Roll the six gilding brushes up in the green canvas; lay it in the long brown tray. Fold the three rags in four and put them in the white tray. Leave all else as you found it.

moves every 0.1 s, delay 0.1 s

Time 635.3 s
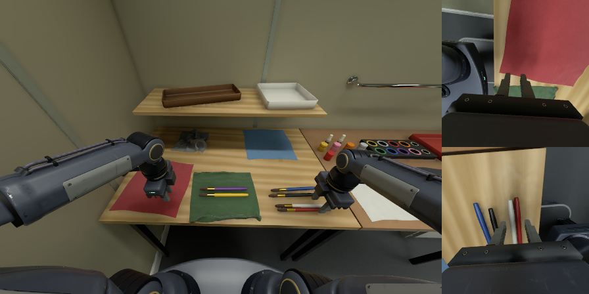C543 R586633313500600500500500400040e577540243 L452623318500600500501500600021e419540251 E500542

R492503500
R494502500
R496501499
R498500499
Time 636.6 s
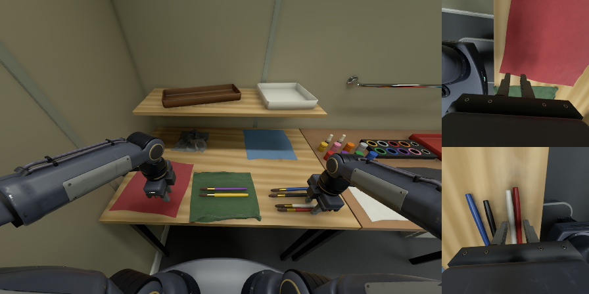C543 R583637313500600500500500400035e577540245 L452623318500600500501500600021e419540251 E500542

R500503500
R500502500
hold
R500501499
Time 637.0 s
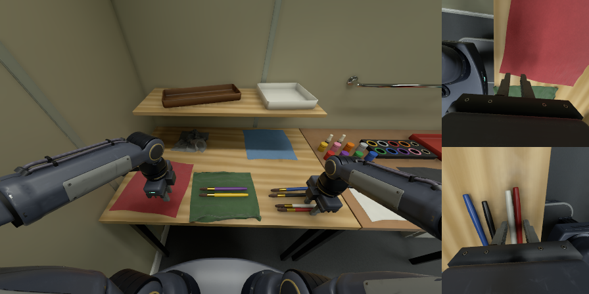C543 R583639313500600500500500400035e578540246 L452623318500600500501500600021e419540251 E500542

R499500499
hold
hold
R500499499500500500497
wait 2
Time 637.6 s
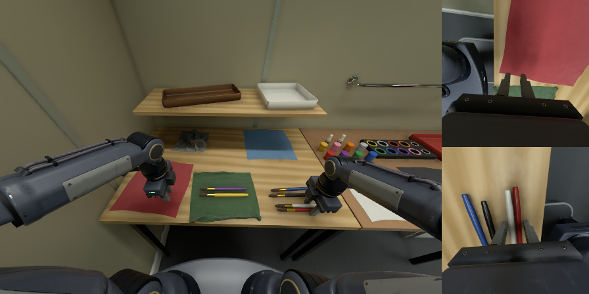C543 R583639313500600500500500400035e578540246 L452623318500600500501500600021e419540251 E500542

hold
R500500500500500500497
hold
R500500499500500500497
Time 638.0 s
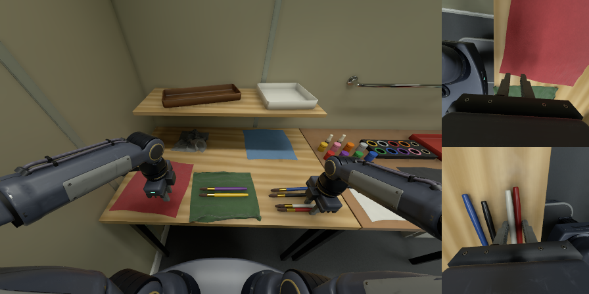C543 R583639313500600500500500400030e578540246 L452623318500600500501500600021e419540251 E500542

R500499499
R500499499500500500497
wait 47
R500498499500500500496
R500496499
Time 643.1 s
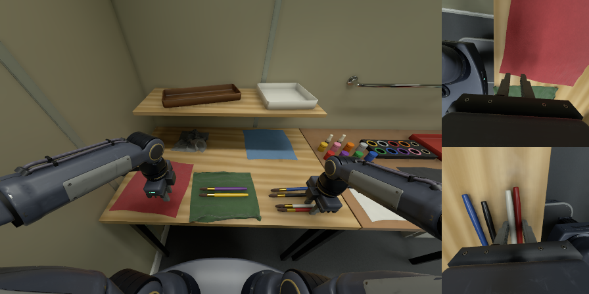C543 R583639313500600500500500400028e578540246 L452623318500600500501500600021e419540251 E500542

R499494500
R498492500
R497490500
R495489500501500500505
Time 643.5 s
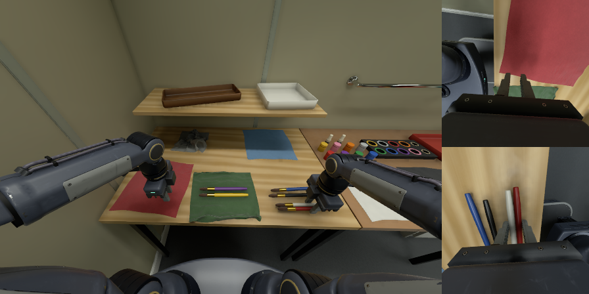C543 R582636313500600500500500400028e577540244 L452623318500600500501500600021e419540251 E500542

R487488500
R477488500500500500500
R470491501
R466495502
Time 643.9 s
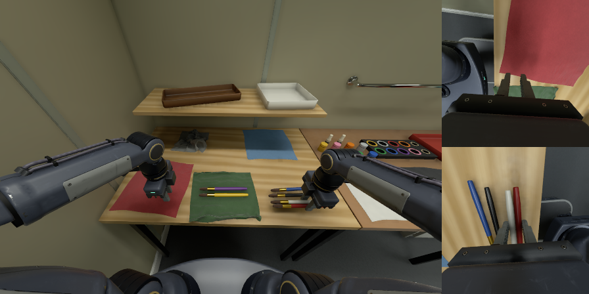C543 R576632314500600500500500400028e577540242 L452623318500600500501500600021e419540251 E500542

R460498502
R455499502
R451500502
R448500502
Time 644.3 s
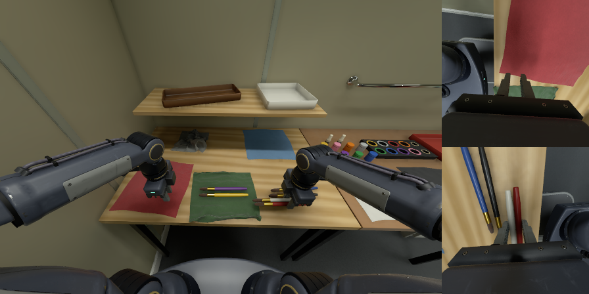C543 R555631315500600500499500400028e578540247 L452623318500600500501500600021e419540251 E500542

R446499503
R446499503
R449500502
R454499502
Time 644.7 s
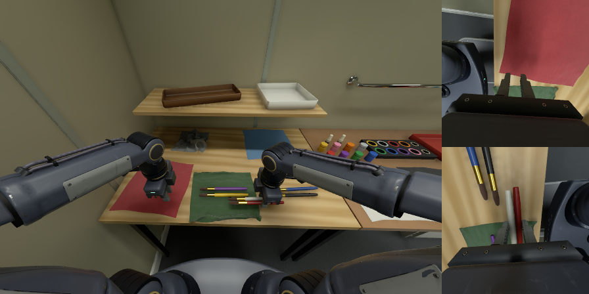C543 R533631317500600500500500400028e576540260 L452623318500600501501499600021e419540251 E500542

R460499502
R468500501
R475501500
R481501500
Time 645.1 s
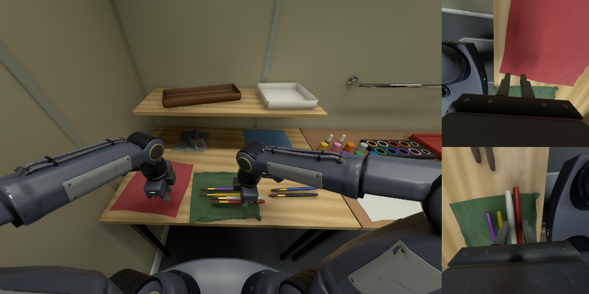C543 R518631317500600500499500400028e571540269 L452623318500600500501500600021e419540251 E500542

R484503500
R486504501
R488506500
R490506499
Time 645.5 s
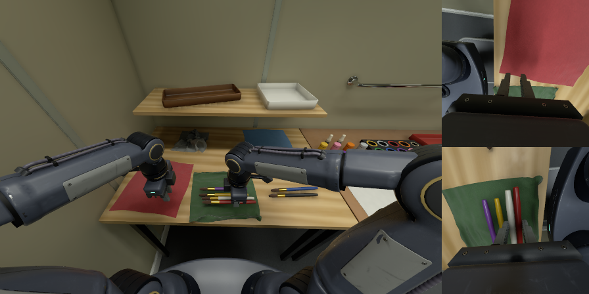C543 R512633318500600500500500400028e568540273 L452623318500600500501500600021e419540251 E500542

R493506499e492500505
R495505500
R497505499
R499504499
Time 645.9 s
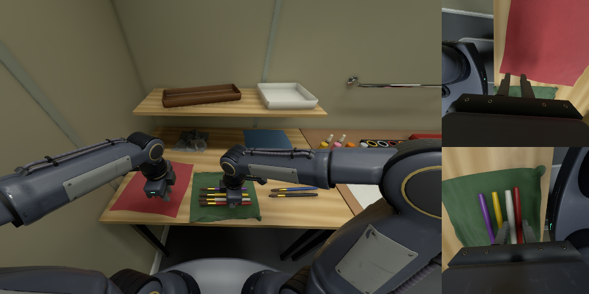C543 R509635318500600500500500400028e565541276 L452623318500600500501500600021e419540251 E500542

R500504499
R500504499
R500503499
R500503499
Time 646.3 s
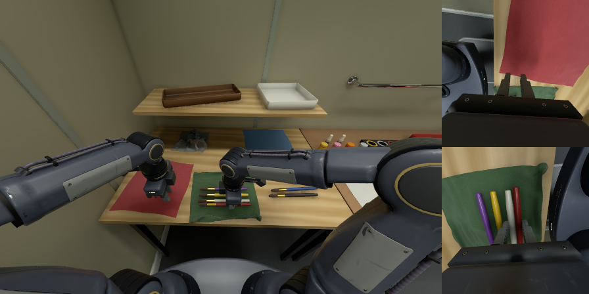C543 R509638318500600500499500400028e564541277 L452623318500600500501500600021e419540251 E500542

R500502499
R500501499
R500501499
hold
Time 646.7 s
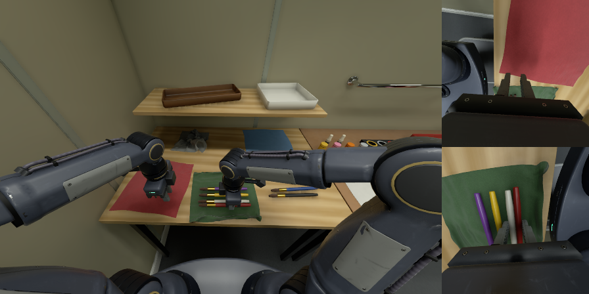C543 R509639318500600500500500400028e564541278 L452623318500600500501500600021e419540251 E500542

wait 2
R501499500500500500510
R501499500500500500505
R500499499
hold
